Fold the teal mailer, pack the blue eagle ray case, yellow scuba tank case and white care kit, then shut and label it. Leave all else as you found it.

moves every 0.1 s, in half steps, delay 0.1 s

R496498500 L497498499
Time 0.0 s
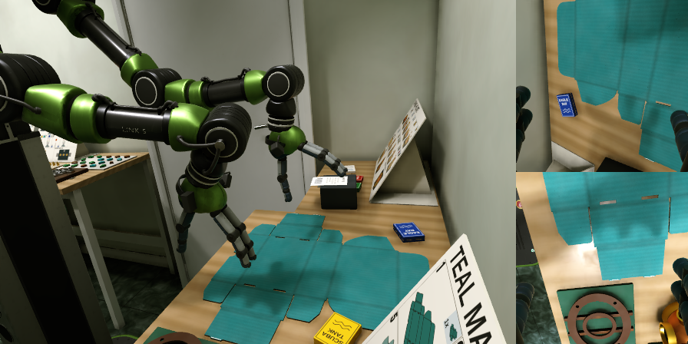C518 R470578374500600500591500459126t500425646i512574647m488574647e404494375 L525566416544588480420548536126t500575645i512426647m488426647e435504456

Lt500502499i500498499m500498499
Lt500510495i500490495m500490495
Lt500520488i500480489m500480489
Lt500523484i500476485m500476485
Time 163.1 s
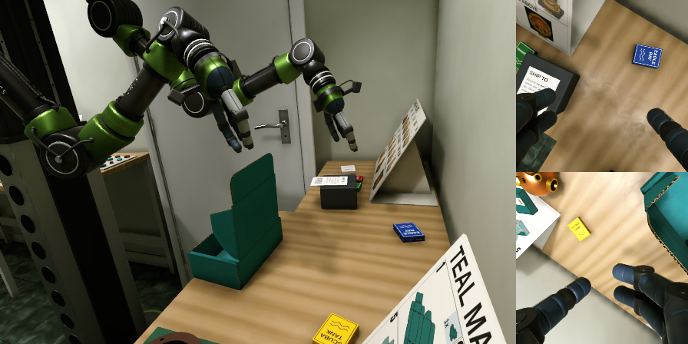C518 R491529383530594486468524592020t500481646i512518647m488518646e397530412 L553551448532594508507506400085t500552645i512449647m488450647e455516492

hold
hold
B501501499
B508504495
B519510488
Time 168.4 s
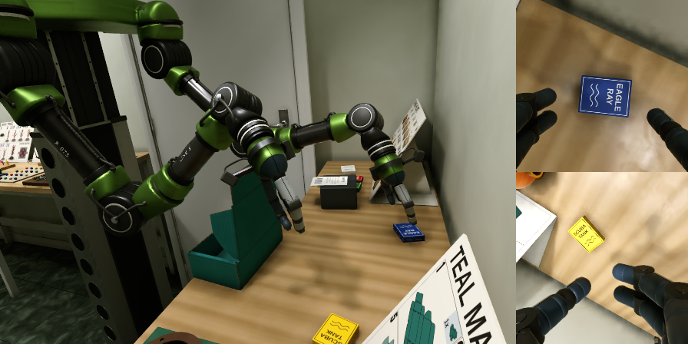C518 R509564369528594483478524595020t500481646i512518647m488518646e419565409 L582596424532595505495507400085t500552645i512449647m488450647e489548480

hold
hold
hold
hold
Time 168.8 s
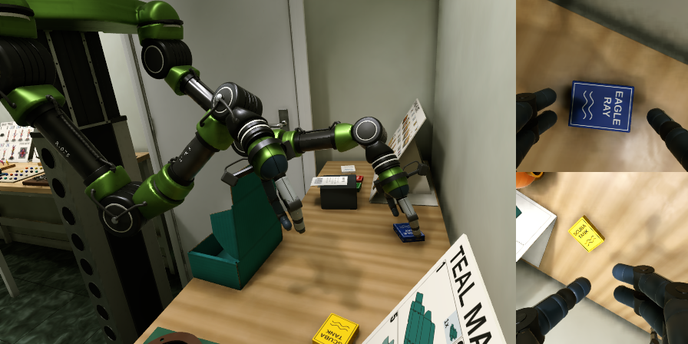C518 R509564369528594483478524595020t500481646i512518647m488518646e419565409 L583601423532595504495506400085t500552645i512449647m488450647e489548480

L498500501
L498504501
L498508501
L497510499
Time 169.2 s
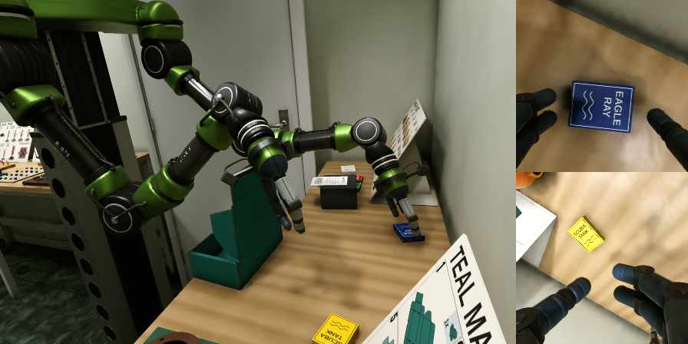C518 R509564369528594483478524595020t500481646i512518647m488518646e419565409 L583602423532595504495506400085t500552645i512449647m488450647e489548480

L497512499
L497512499
L497512499
L500512500
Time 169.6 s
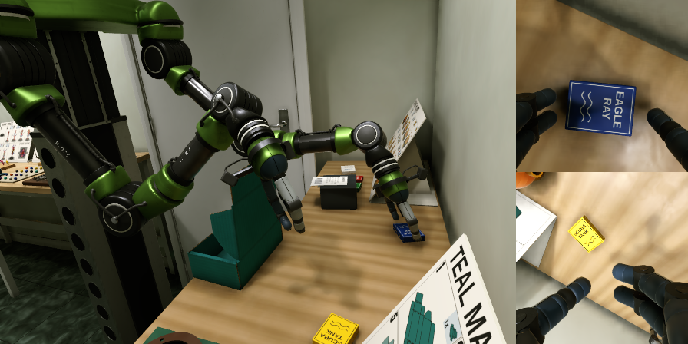C518 R509564369528594483478524595020t500481646i512518647m488518646e419565409 L583604423532595504495506400085t500552645i512449647m488450647e489548480

L500512500
L500512500
L498512501
L498512501
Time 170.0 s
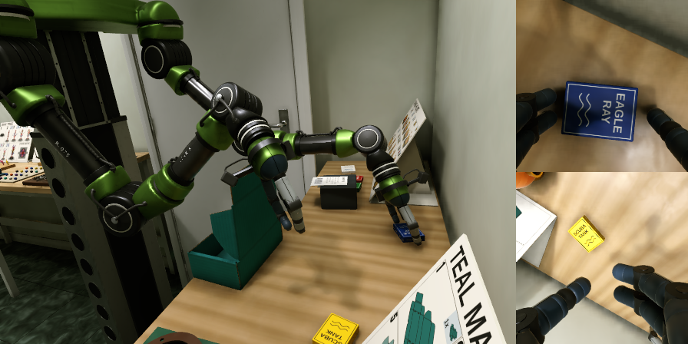C518 R509564369528594483478524595020t500481646i512518647m488518646e419565409 L583607423532595504495506400085t500552645i512449647m488450647e490547480

L499510503
hold
L498498501
hold
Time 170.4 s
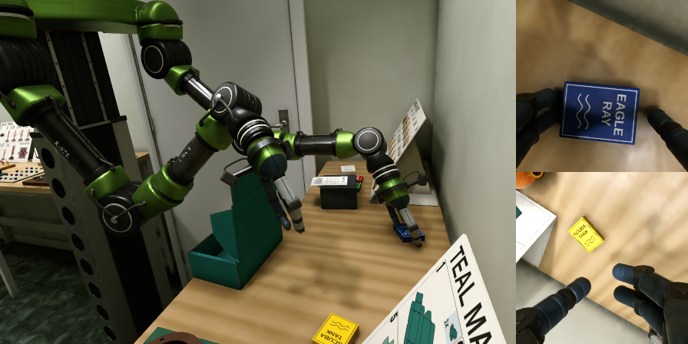C518 R509564369528594483478524595020t500481646i512518647m488518646e419565409 L584608423532595503495505400086t500552645i512449647m488450647e490547480

hold
hold
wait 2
Lt500497501i500502500m500502500
Lt500489500i500510500m500510500
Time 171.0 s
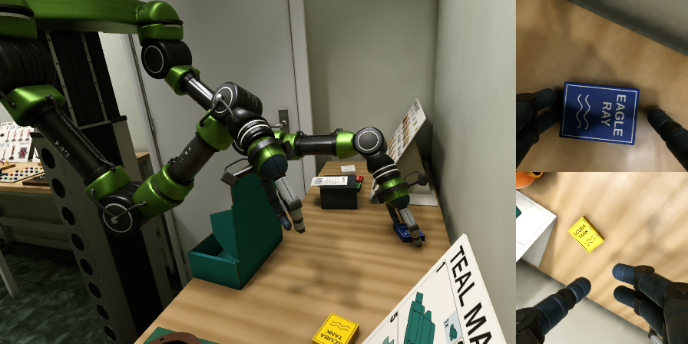C518 R509564369528594483478524595020t500481646i512518647m488518646e419565409 L584608423532595503495505400086t500552645i512449647m488450647e490547480

Lt500488500i500511500m500511500
Lt500489500i500511500m500511500
Lt500498500i500502500m500502500
Lt500494499i500504499m500504499
Lt500488499i500508499m500508499
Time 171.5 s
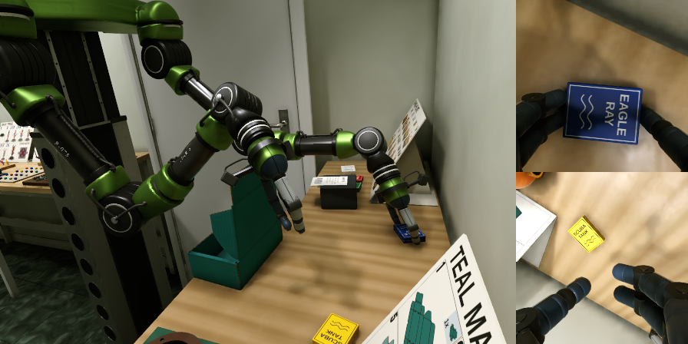C518 R509564369528594483478524595020t500481646i512518647m488518646e419565409 L584608423532595503495505400066t500542645i512459647m488459647e490547480

Lt500486498i500510499m500510499
Lt500485498i500511499m500511499
Li500512499m500512499
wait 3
L494472501502502499500
L487448502
L473430509500504500500
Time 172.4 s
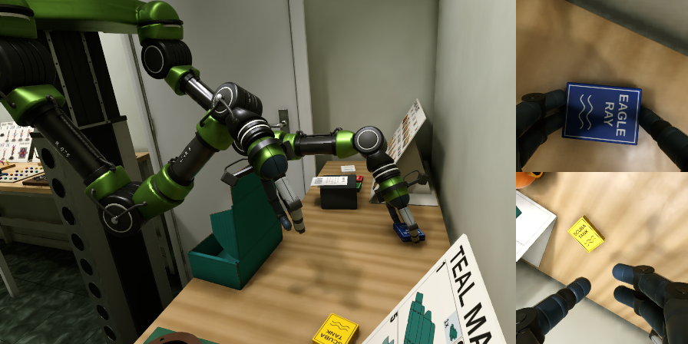C518 R509564369528594483478524595020t500481646i512518647m488518646e419565409 L583606423533594504495506400065t500541645i512459647m488459647e490547480

L454432520498504501500
L428452540495508503500
L409470556494510505500
L397486566492512506500
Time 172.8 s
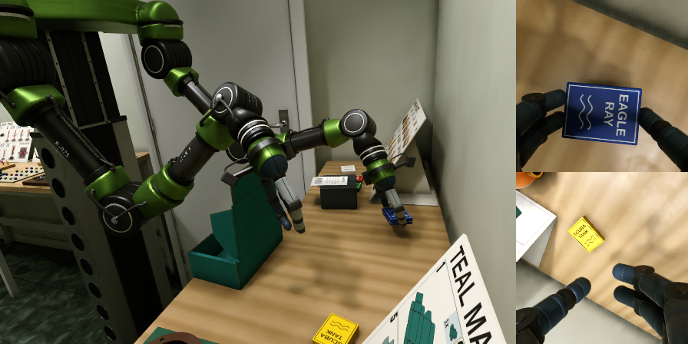C518 R509564369528594483478524595020t500481646i512518647m488518646e419565409 L575596427532595501491504400065t500541645i512459647m488459647e484554483

L392490566492512506500
L390492567492512506500
L389490565492514506500
L389490565492514506500
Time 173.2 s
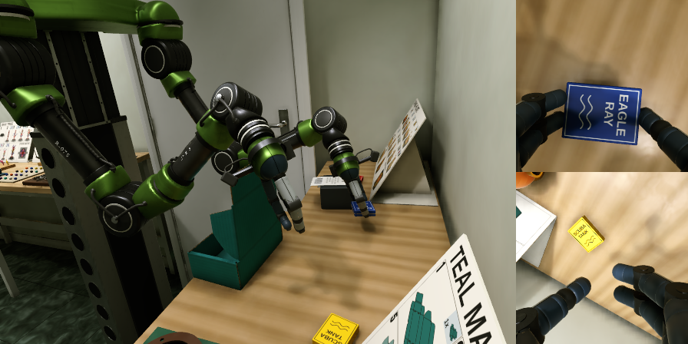C518 R509564369528594483478524595020t500481646i512518647m488518646e419565409 L557594438530595494484499401065t500541645i512459647m488459647e470565493

L389488565492514506500
L388490562494512505500
L387488560494512505500
L385488556494514505500
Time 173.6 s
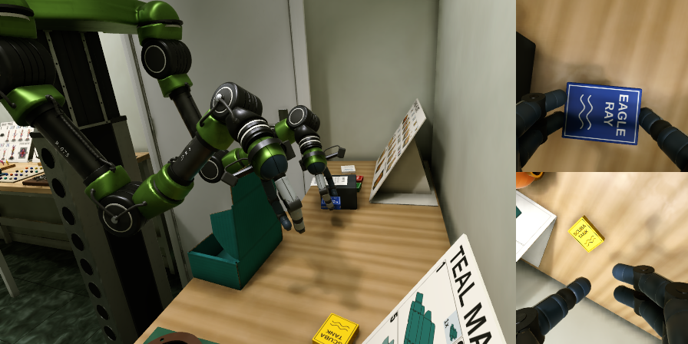C518 R509564369528594483478524595020t500481646i512518647m488518646e420565409 L538592449526596487476493403065t500541645i512459647m488459647e456573502

L384486555494514505500
L383486548496514506500
L381484543496514506500
L380484532497516504500
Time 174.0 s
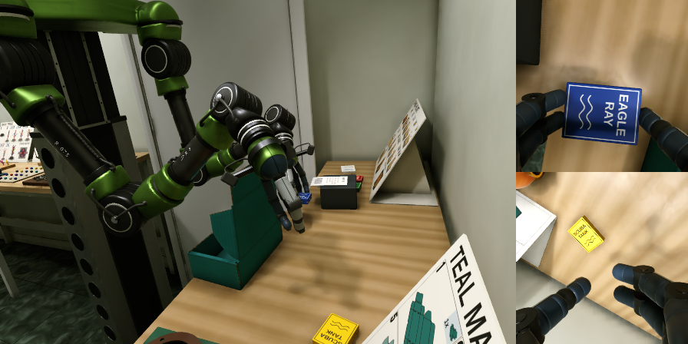C518 R509564369528594483478524595020t500481646i512518647m488518646e420565409 L519590458523596482469489406065t500541645i512459647m488459647e440576509

L377482518499516503500
L377480495503518501500
L381478471504518498500
L392480444505516493500
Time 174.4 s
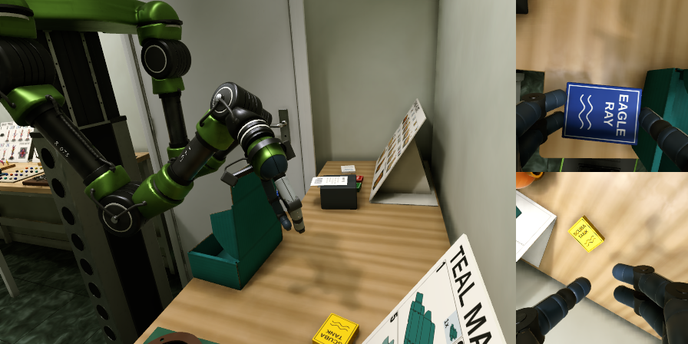C518 R509564369528594483478524595020t500481646i512518647m488518646e420565409 L498586460520596480460489409065t500541645i512459647m488459647e425577515

L406484421505512488500
L417488407503510479500
L426492398499506471500
L437500390492504461500
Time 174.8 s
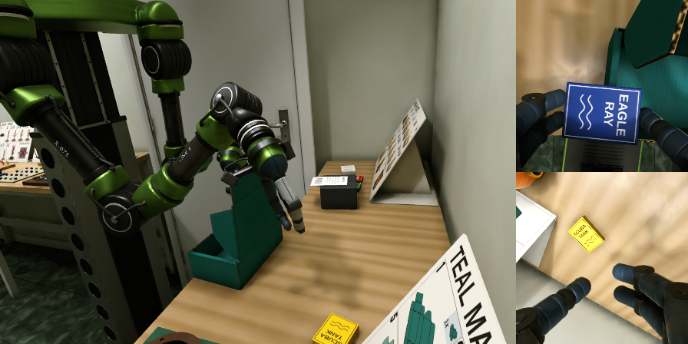C518 R509564369528594483478524595020t500481646i512518647m488518646e420565409 L481584445530594481452498412065t500541645i512459647m488459647e419576523

L451508386489502454500
L470512390484504450500
L486510402482504451500
L494506434487504464500
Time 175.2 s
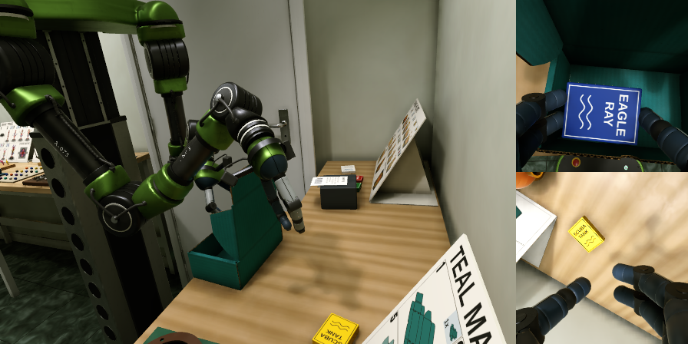C518 R509564369528594483478524595020t500481646i512518647m488518646e420565409 L475585428551583476452504413065t500541645i512459647m488459647e422576527

hold
hold
hold
hold
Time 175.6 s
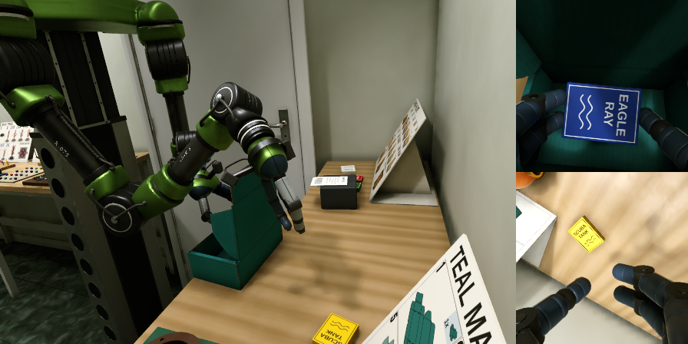C518 R509564369528594483478524595020t500481646i512518647m488518646e420565409 L475585422560575472451506413065t500541645i512459647m488459647e424576528

L503522496506500513500
L505546493512500525500
L507564492519500535500
L503570496520500537500
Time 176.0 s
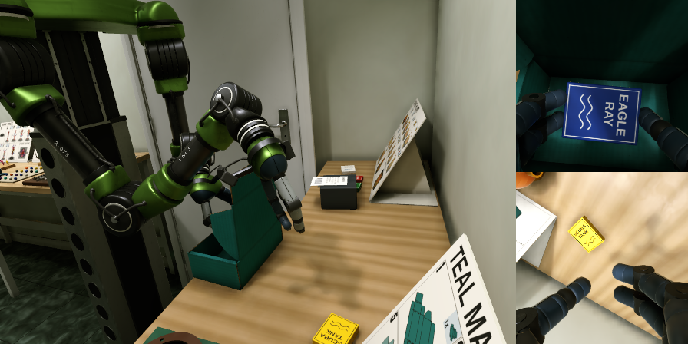C518 R509564369528594483478524595020t500481646i512518647m488518646e420565409 L476590421553581475451506413065t500541645i512459647m488459647e425576526

L499570498521500534500
L498568501517500530500
L498556501513500522500
L496542502507500514500
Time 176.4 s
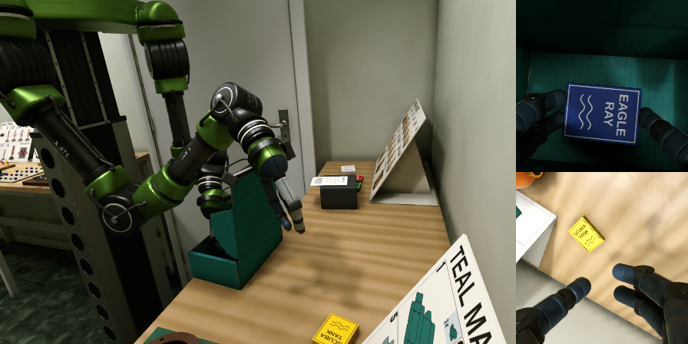C518 R509564369528594483478524595020t500481646i512518647m488518646e420565409 L476603421536592486450506414065t500541645i512459647m488459647e427577518

L496524502
L496510502502500504500t500490499i500509499m500509499
Lt500496500i500503500m500503500
Lt500501500i500499500m500499500
